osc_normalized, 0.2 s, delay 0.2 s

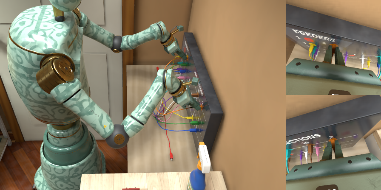R 619 -216 225, 71 -4 -70, -6 -100 -1, 11. L 644 145 240, 70 -3 -71, -5 -100 0, 11. Base. Camera 257 -1037 1026, 11 74 -66, 99 -12 4

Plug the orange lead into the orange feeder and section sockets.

[-0.005, 0.001, 0.000, -0.001, -0.005, -0.002, 0.57, 0.000, 0.000, 0.000, 0.002, -0.007, 0.003, 0.57, -0.002, 0.000, 0.000]
